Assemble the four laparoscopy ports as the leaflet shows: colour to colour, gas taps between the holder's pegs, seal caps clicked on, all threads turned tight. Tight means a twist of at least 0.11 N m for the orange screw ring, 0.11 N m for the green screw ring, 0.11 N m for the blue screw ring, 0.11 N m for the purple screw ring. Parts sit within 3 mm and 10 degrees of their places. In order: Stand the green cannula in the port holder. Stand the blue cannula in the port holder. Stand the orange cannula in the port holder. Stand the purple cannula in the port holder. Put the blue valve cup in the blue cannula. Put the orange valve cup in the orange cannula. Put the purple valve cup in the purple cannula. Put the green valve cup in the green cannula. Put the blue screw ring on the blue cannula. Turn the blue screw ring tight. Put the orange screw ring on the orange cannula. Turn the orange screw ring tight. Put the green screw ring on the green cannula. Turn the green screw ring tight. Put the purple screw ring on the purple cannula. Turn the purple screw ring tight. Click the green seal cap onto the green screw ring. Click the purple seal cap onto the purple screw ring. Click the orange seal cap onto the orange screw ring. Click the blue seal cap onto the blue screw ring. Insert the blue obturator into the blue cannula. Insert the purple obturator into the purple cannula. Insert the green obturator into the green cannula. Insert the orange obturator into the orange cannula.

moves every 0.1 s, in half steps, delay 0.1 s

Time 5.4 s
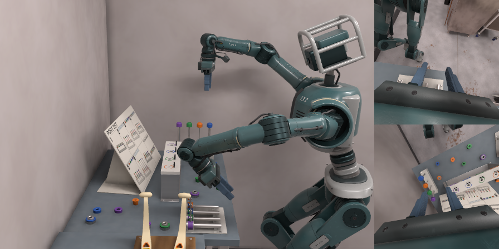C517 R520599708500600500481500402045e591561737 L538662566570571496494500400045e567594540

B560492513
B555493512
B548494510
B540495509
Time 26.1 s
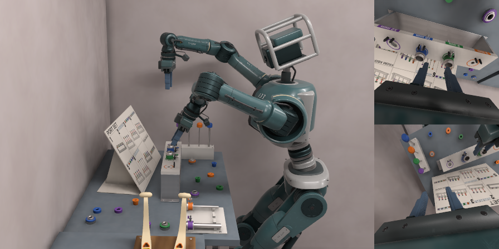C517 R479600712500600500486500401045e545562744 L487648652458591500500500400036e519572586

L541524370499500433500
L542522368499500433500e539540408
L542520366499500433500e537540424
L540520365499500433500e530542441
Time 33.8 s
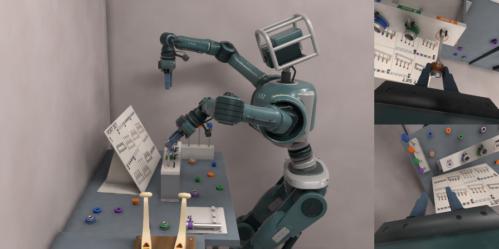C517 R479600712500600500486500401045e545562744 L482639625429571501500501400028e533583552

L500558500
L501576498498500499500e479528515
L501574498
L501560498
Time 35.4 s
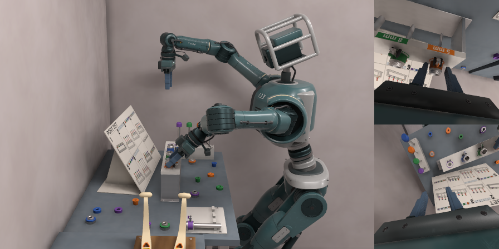C517 R479600712500600500486500401045e545562744 L482658625430571500500500400042e528591555

L519458447500500457500
L530496413501500442494
L538520394502500434500
L540530393501500434500
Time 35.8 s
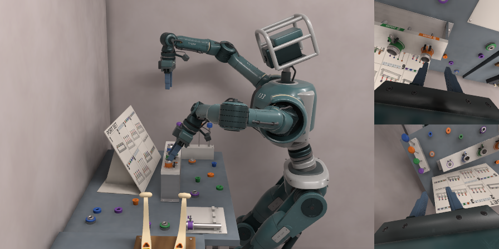C517 R479600712500600500486500401045e545562744 L486650614453588499501500400036e538587546

L540534393499500433500e535518471
L541534391499500433500e523516481
L540530389499502433500e507514492
L541530387499502433500e496512500
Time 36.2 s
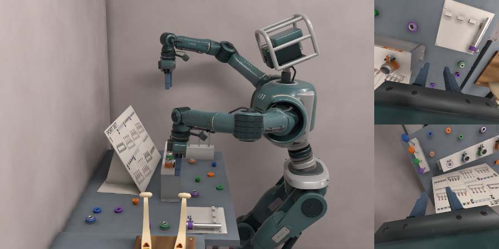C517 R479600712500600500486500401045e545562744 L494656591500600500501500400036e547591538

L540528389499500433500
L538530393499500433500
L533546412497502436500
L526560435497502443500
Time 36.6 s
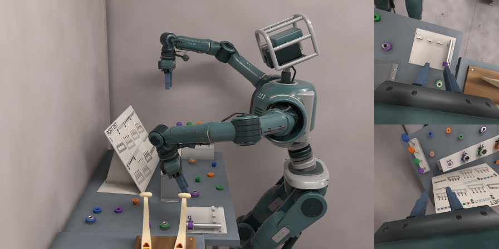C517 R479600712500600500486500401045e545562744 L503662568547588501501501400036e544595539

L513560467498502462500
L504548489
L503528499e492522503
L500512500498500499500e500514500
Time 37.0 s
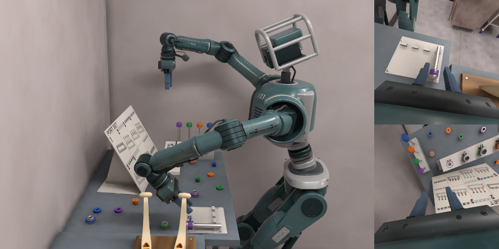C517 R479600712500600500486500401045e545562744 L507674559571571501500501400036e534601546

Le499504502
hold
hold
hold
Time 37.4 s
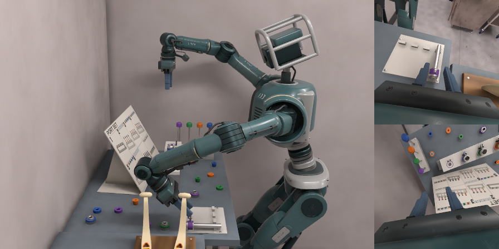C517 R479600712500600500486500401045e545562744 L507675559571571500500500400036e534603547

hold
hold
L503522499
L503544499
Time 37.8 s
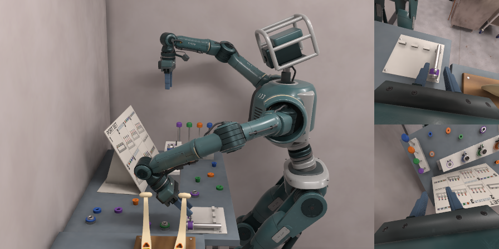C517 R479600712500600500486500401045e545562744 L507675559571571500500500400036e534603546

L503558499
L500556500
L500544500
L500528500
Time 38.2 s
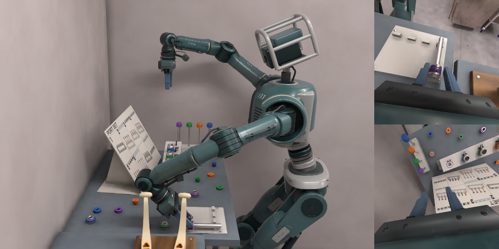C517 R479600712500600500486500401045e545562744 L508687559571570500500500400036e532608549

L500514500
hold
hold
hold
L500500500499500502483
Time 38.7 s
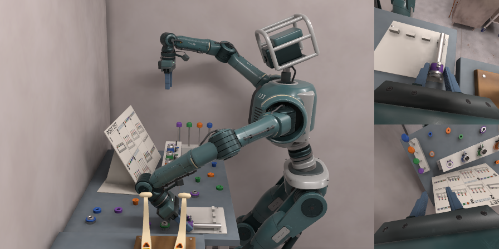C517 R479600712500600500486500401045e545562744 L508690559571571500500500400036e531610550

hold
L500498500500500500500
hold
L500494500
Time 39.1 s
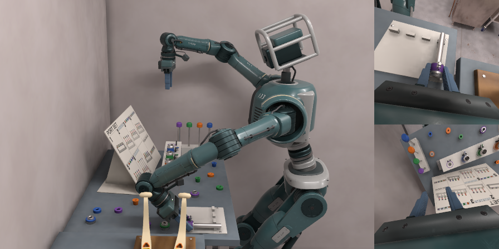C517 R479600712500600500486500401045e545562744 L508689559570571500500500400029e531610550

L500486500
L499466502499500502500
L500442506500500506500
L495428530500500515500
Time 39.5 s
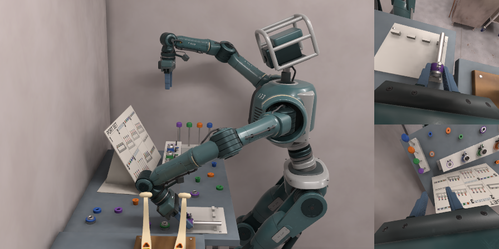C517 R479600712500600500486500401045e545562744 L507686559570571500500500400029e532608548

L493428566501500524500
L489434597500500528500
L487440613501498530500
L486442621501498530500e498468506
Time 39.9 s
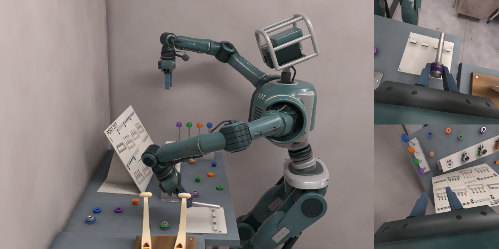C517 R479600712500600500486500401045e545562744 L506671571557582500500499400029e538600543

L488444622500500532500e484466517
L486444621500500532500e476464527
L486444621503500531500e471464534
L485444623502500533500e464460546
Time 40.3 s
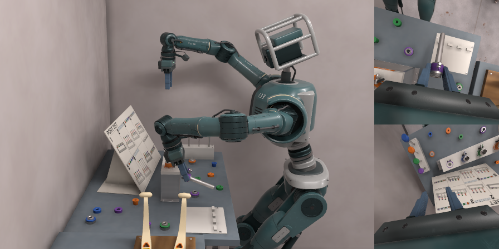C517 R479600712500600500486500401045e545562744 L502659597535594499500499400029e536593546

L484444621500500532500e461458555
L485444619500500532500e462454564
L484442621502500533500e464450574
L484442621502500533500e468448582
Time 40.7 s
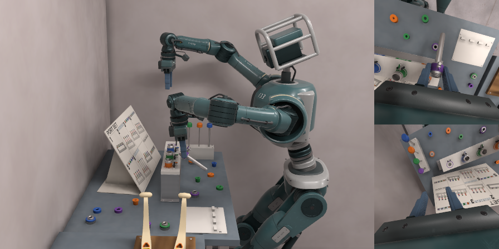C517 R479600712500600500486500401045e545562744 L499647623511599499500499400029e528584558

L486442621500500532500e470448591
L485442619500500532500e477450596
L484440621502500533500e487450604
L484440621502500533500e496450608
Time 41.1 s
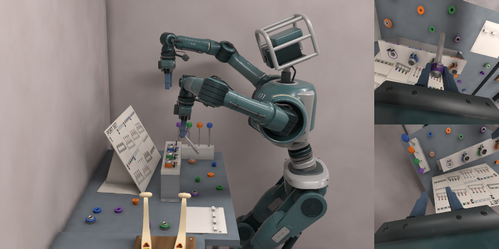C517 R479600712500600500486500401045e545562744 L495635649487599499500499400029e521573577

L484438623499500534500
L486460606500500532500
L489496588502500529500
L490524556501500520500
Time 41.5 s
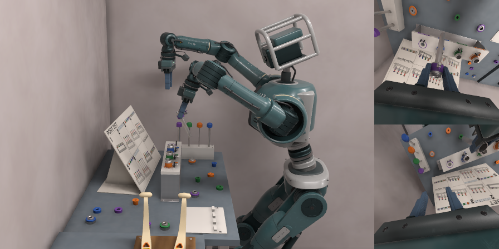C517 R479600712500600500486500401045e545562744 L492623674464593499501499400029e521563601

L493534523500500511500
L497528503
L499516497
hold
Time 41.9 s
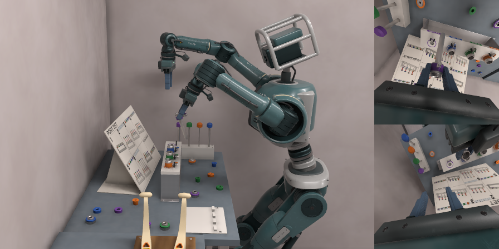C517 R479600712500600500486500401045e545562744 L491628682454589500501500400029e521565609

hold
hold
hold
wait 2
L495496507500500511500
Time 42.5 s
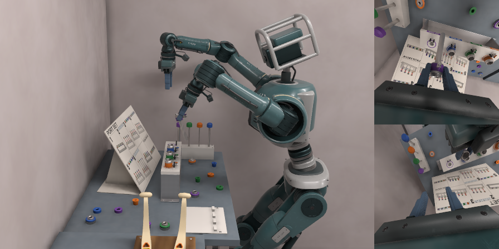C517 R479600712500600500486500401045e545562744 L491629682455589500501500400029e521565609

L490494513499500523500
L486494518499502534500
L483496521500502539500
L473498524500500532500
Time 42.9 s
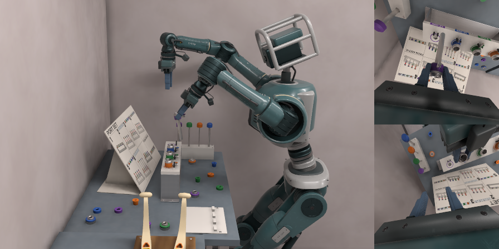C517 R479600712500600500486500401045e545562744 L488628685439579500500500400029e522563612

L464504525501500520500
L470522516501500509500
L482542508
L492544503
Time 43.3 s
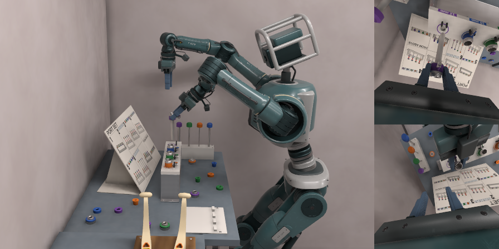C517 R479600712500600500486500401045e545562744 L482631689429571500500500400029e523564619

L497534501e497510512
L501522498
L503514499
L500508500
